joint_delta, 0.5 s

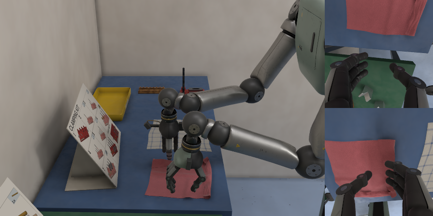R joints 29 -8 -30 69 41 -101 79, 576 -48 923, -1 -2 -100, 0 -100 2, 31, tips 0 -25 145, 23 22 147, 0 23 146, -23 23 147. L joints 7 1 -7 104 3 -103 3, 521 196 949, 14 0 -99, -99 2 -14, 50, tips 0 34 145, 23 -33 146, 0 -33 147, -23 -33 147. Torso joints 904. Base. Camera 518 1166 1699, 6 -90 -43, -100 -6 -2

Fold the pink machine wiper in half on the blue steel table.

R503498504494499503499501t500499500i500500500m500501500r500500500 L503499501495500501500501t500500500i500500500m500500500r500499500 B500500500
